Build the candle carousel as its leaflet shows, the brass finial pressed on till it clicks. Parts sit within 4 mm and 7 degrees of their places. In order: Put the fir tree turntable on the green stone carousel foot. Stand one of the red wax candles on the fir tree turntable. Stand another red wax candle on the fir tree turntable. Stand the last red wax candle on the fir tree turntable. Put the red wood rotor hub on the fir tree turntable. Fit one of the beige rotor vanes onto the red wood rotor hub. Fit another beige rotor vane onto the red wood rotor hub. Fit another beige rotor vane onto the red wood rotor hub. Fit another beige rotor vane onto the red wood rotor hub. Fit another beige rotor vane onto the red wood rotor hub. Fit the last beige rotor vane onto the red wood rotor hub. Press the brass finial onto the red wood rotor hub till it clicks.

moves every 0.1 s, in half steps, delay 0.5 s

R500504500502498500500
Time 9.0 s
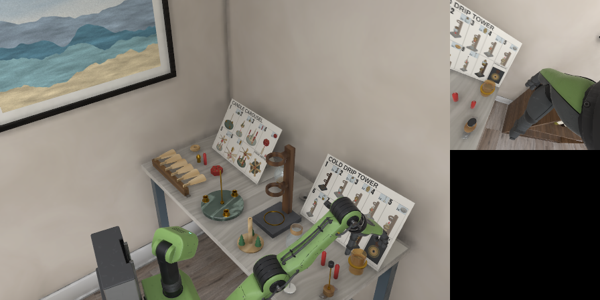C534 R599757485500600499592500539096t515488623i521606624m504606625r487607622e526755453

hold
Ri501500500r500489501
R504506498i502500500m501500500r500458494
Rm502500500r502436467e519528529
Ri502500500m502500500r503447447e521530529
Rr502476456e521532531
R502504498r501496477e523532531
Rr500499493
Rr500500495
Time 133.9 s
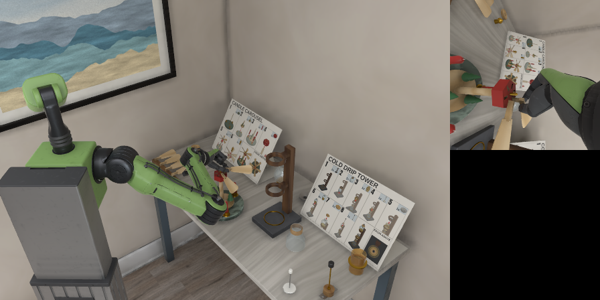C534 R491775621574567501504493600000t515536624i516555625m507544565r490542558e478749526

R498518498500490500500
R500516500500490500500
hold
R500502500500498500500t501505499i501495498
Rt501501500i501498500
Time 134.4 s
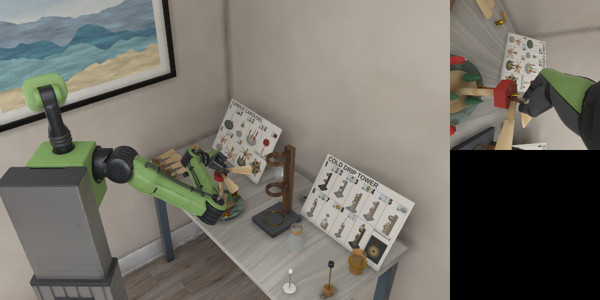C534 R490777621574568503502493600000t515536624i516555625m507544565r490542558e478748525

Rt501499500i500501500
Rt501498500i500502500
Rt501496500i499503500
R500500500t501495500i499504500
Rt501490500i499511500m500499503r500499504
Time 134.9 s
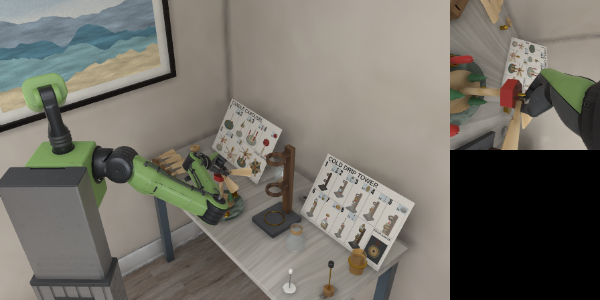C534 R490779621574567508496493600000t514536624i516555625m507544565r490542558e479747523

Rt502489500i499512499m500498504r500499505
Rt502490500i499511499m500498505r500498506
Ri500503500m499500506r500499505
Rt502496500i500498500
Ri500496501m500501504
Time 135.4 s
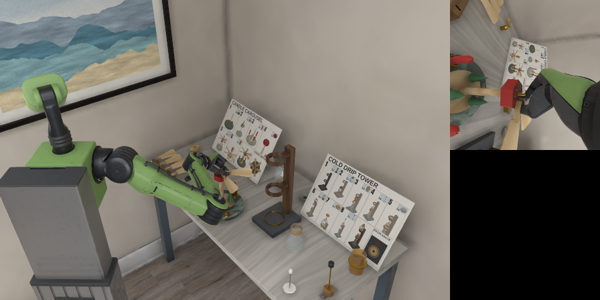C534 R490779621574567508496493600004t514533624i516559626m507544565r490542558e479747523

R500496500500502500500t502499500i500497500
R502486504494514498500t502500501
R506474510490526500500t502501501
R511474528490520500500t500504501
R516482543494508500500t499505500
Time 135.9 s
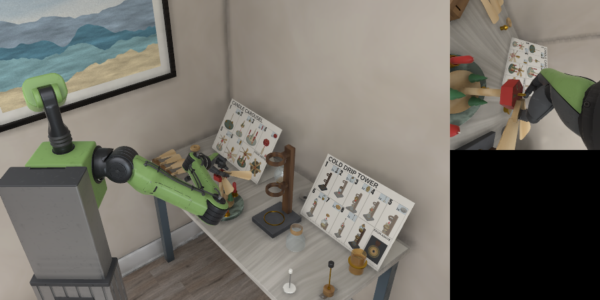C534 R490780621573567507496493600018t515523624i515569625m506543573r490540565e479747523

R518492551496500500500
R518498551500496500500
R518514543500492500500
R517526527500492498500
R520522495502500500500
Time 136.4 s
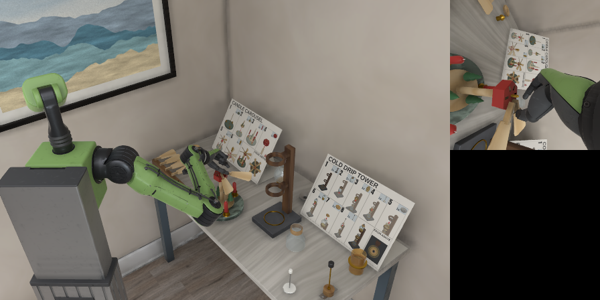C534 R492776624573568494509499600016t516524625i515566625m507543574r490540566e471757535

R523510469502510500500
R518502455500512500500
R510500453500512500500
R502498456500512500500
R496498456500510500500
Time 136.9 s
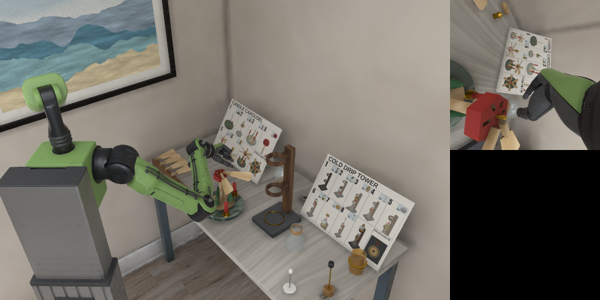C534 R496779635574568496505501600013t515527625i515566625m507543574r490540566e468760541

R488500457500506500500
R482500457
R478500465
R479500475
R487500489
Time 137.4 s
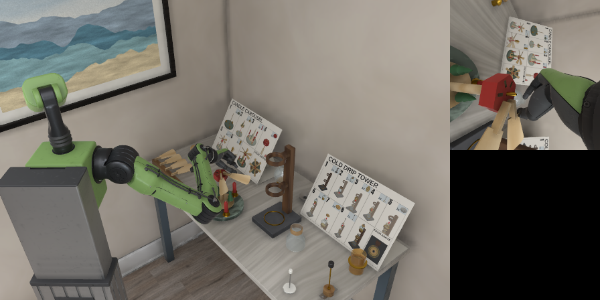C534 R499779623573568489516500599013t515527624i515566625m507543574r490540566e474754532

hold
R498502500
hold
hold
hold
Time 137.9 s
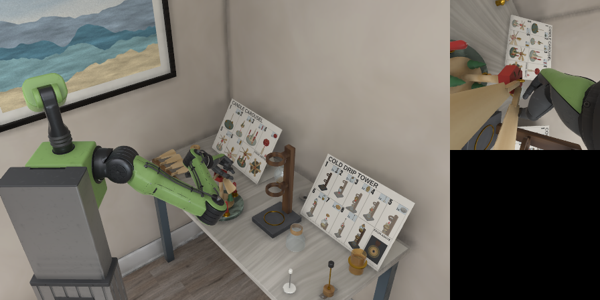C534 R495779614573568488517500598013t515527624i515566625m507543574r490540566e478749526

R504478504500510500500
R506454508500518500500
R495440514500518500500
R475438517500510504500
R447452526500494506500
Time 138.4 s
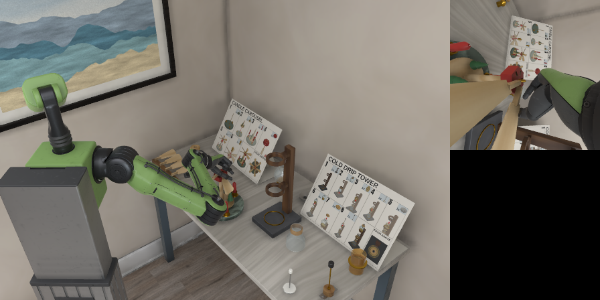C534 R495779614572568487518500598013t515527624i515566625m507543574r490540566e477750526

R424470538502476506500
R418490544502466506500
R420502546504462504500
R422512548504460502500
R422520552504460502500
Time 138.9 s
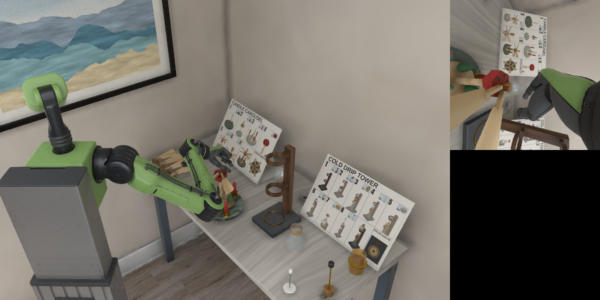C534 R491767617569569480528500596013t515527624i515566625m507543574r490540566e472756538

R422530556506462502500
R421540560506462502500
R423550560504464502500
R425558560502468502500
R427564559500472502500
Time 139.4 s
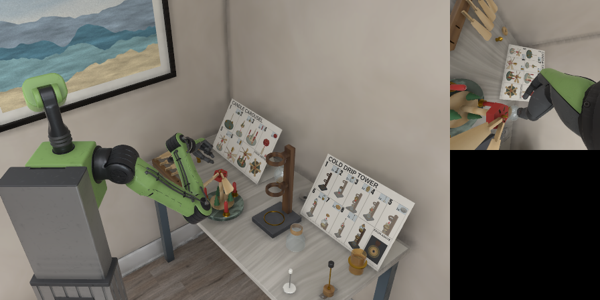C534 R471766630569572504496498600013t515527624i515566625m507543574r490540566e458768544

R427568557498474502500
R426572555496478504500
R424572552496480504500
R422570550494480504500
R420570546494482504500
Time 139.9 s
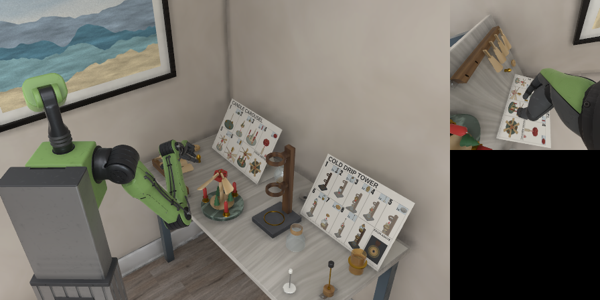C534 R451778646563573528465495594013t515527624i515566625m507543574r490540566e436779549

R422566544494484504500
R428562539494484504500
R448552534494490502500
R467542526496494502500
R485524515
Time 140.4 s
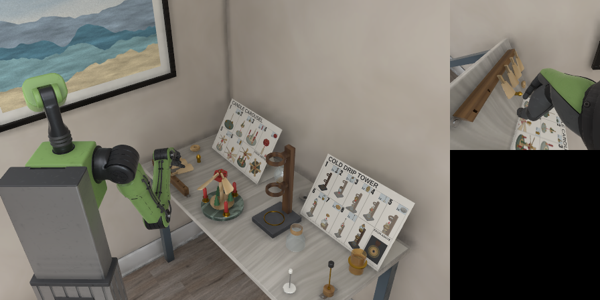C534 R432797661555575536448498585013t515527624i515566625m507543574r490540566e417781556

hold
hold
hold
R506514508
R517528515500502498500t500504500i500497500
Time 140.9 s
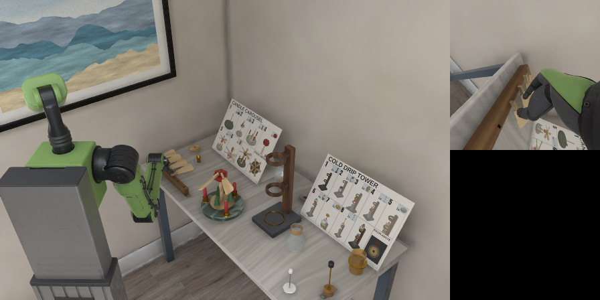C534 R418811670550579537440500580013t515527624i515566625m507543574r490540566e409780562

R521532517500504498500t500505500i500496500
R519528513500504500500i500496500
R510516508t499505500i500496500
Rt499504500i500496500
Rt500505500i501495500
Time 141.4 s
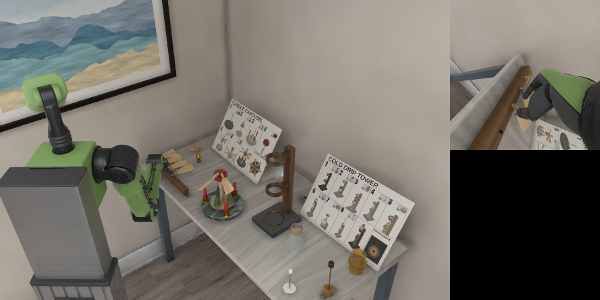C534 R419813671550578537440500580013t515527624i515566625m507543574r490540566e409779563

Rt500505500i500495500
Rt501500500i500495500
Ri500495500
Rt500499499i500495500
Rt500504499i500498499
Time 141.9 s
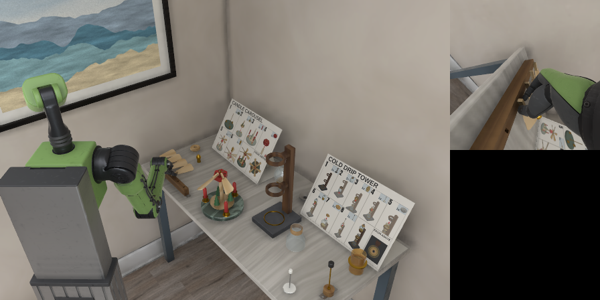C534 R422818673551578536442500581003t515534625i515560625m507543574r490540566e411778565

Rt501510497i501494497m500500498r500500499
Rt501514496i502491496m500500497r500500497
Rt501510497i501493497
Rt501507498i501494498m500500497r500500497
Rm500500497r500500497
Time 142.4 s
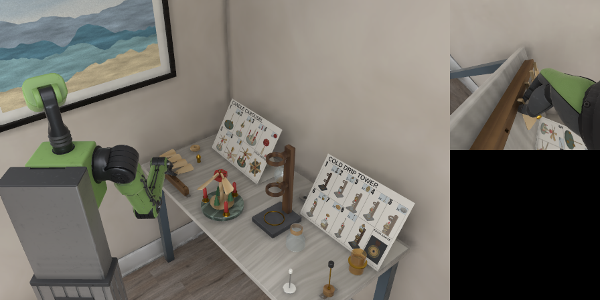C534 R422818673551578536442500581000t515534625i516555626m507543574r490540566e411778565

Rm500500497
Rm500500497r500500497
hold
Rm500500497r500501498
hold
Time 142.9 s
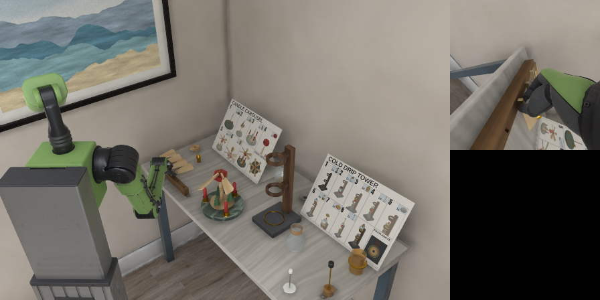C534 R422818673551578536442500581000t515536624i516555625m507543569r490540561e411778565

R500488500
R500478500
R500472500
R500470500
R506466498500502500500
R514462493500504500500
R531454483500508500500
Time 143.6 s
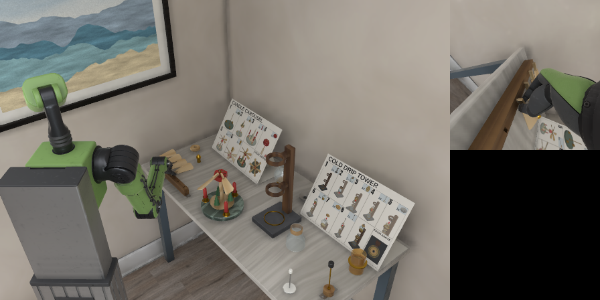C534 R422816673551578536442500581000t515536624i516555625m507544566r490541558e411778565

R549446474500512498500
R566438465500516498500
R578434458502520498500t501507498i501493498m500501500r500501500
R580434454502522498500t501509498i501491497m500501499r500501499
R580432454502522498500t501510497i502490496m500501498
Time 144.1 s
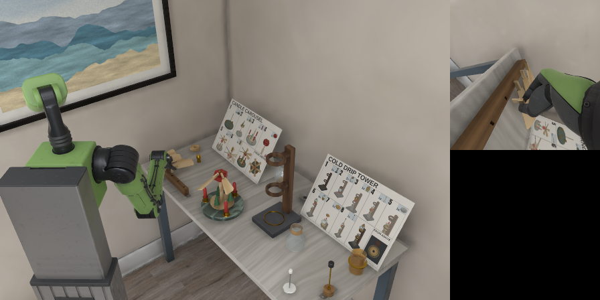C534 R425806671552578535444500583000t515536624i516555625m507544565r490541558e413778564

R580430452504524498500t501512497i502488496r500501498
R578432450504526498500t501513496i502487495
R576434446502528498500t502514495i502486494m500500499
R575434442502530498500
R577438438502532498500
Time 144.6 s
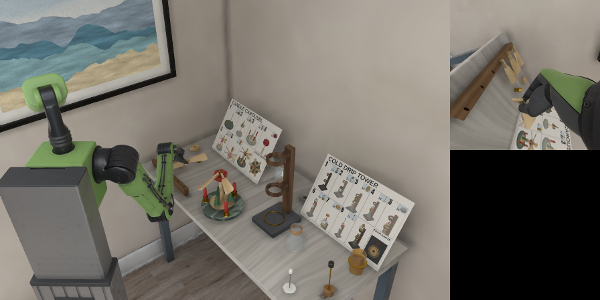C534 R444789660558577527459499591000t515537624i516555625m507545565r490542558e428778559

R577444434502536498500
R575454433500538498500
R573466433498538498500
R571478431496540496500
R569492433496538496500
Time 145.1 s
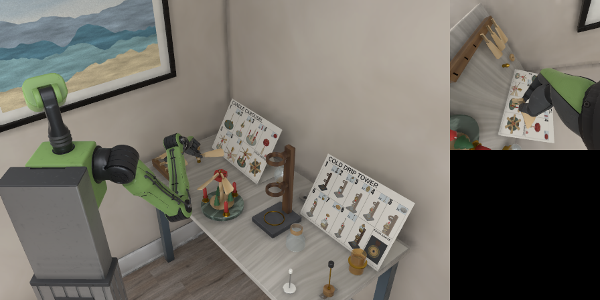C534 R464772645565575513484497599000t515537624i516555625m507545563r490543556e448772554

R559512441494530496500
R546530454494520496500t502512496i502489496
R525542475496506498500t501507498i501493498
R510544492498496500500t501506498i501494498
R500528500500494500500m500500501r500500501
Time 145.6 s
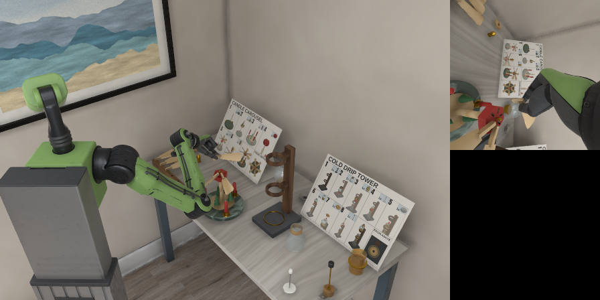C534 R483764627566574489518498598000t515537624i516555625m507545563r490543556e466761546

R498510500
Rm500500502
hold
R500500502
R502504500504496498500
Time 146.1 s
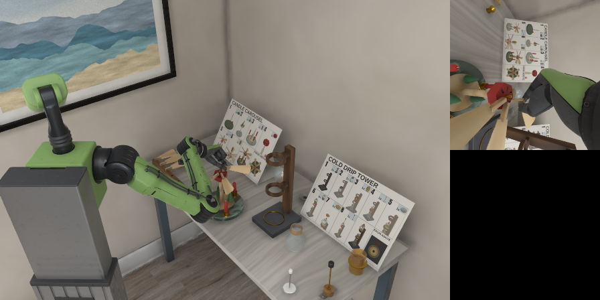C534 R489773620567573483524500597000t515536624i516555625m507545563r490543556e470758537

R504506498508494498500
R504508496510492498500
R502508496510492500500
R500508498506494500500
R498508500
R500506502
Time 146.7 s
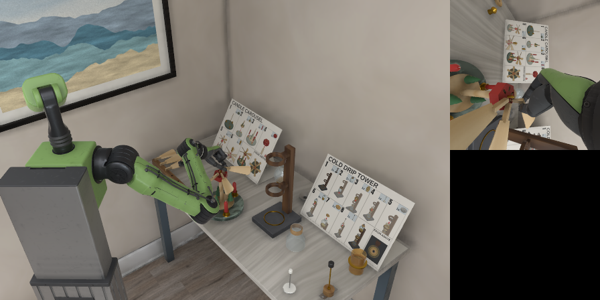C534 R489774620568572486522498598000t515536624i516555625m507545565r490543557e472757534

hold
hold
hold
R498508500500492498500
R498514502500486496500
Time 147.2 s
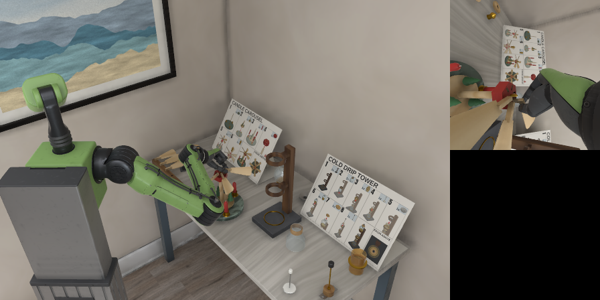C534 R490776620569572493517493598000t515536624i516555625m507545565r490543557e474754530

R500518500502488498500
R500518500502492500500
R498510502500494500500
R498502502t502505499i501495498r500499501
R500500500500500500500t501501500i500498500r500500501
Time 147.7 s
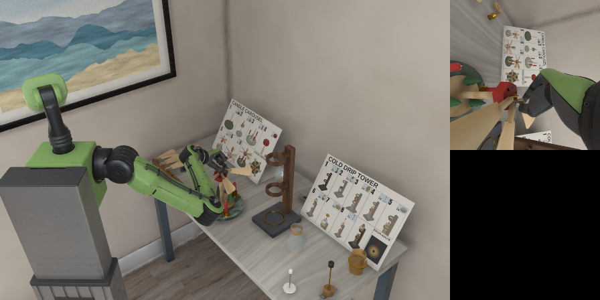C534 R490777620570572496514493599000t515536624i516555625m507545565r490543557e475753528

R500500500t501499500i500501500r500501500
Rt501498500i500502500r500501499
Rt501496500i499503500
Rt501495500i499505500
Rt502490500i499511500m500499503r500498504
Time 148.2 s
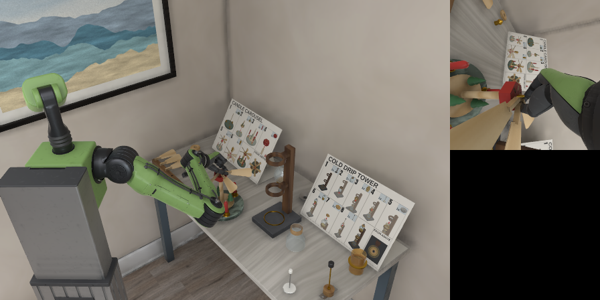C534 R490779621570571500508492599000t514536624i516555625m507545565r490542557e476752526

Rt503490500i499512499m500499504r500499505
Rt503491500i499510499r500499505
Rt503494500i500503500r500499505
Ri500498501m499500502
Rr500499503
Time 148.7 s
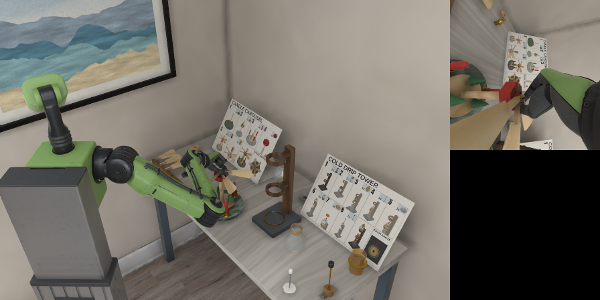C534 R489779621570571500508492599004t513533624i516559625m507545565r490543557e476752526

R502496502500502500500t502499501m500500502
R504484504492514500500t502500501m500500502
R508472510486524503500t501501501m500500502
R513476527488518503500t499504500m500500502
R524486543t499504500m500500502
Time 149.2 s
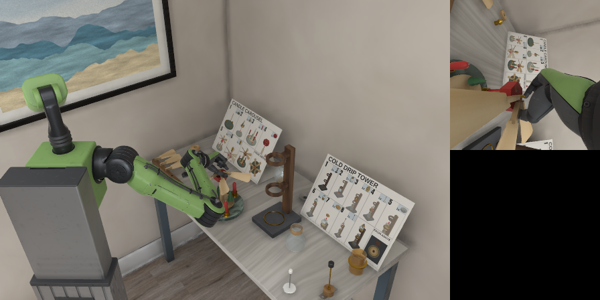C534 R489779621570571500508492599018t515523624i515568625m506544570r490541565e476752526

R530494551498498500500t499504500m500500502
R530500549500496500500t499502500
R525516529500496500500
R522526507
R519520481502504500500
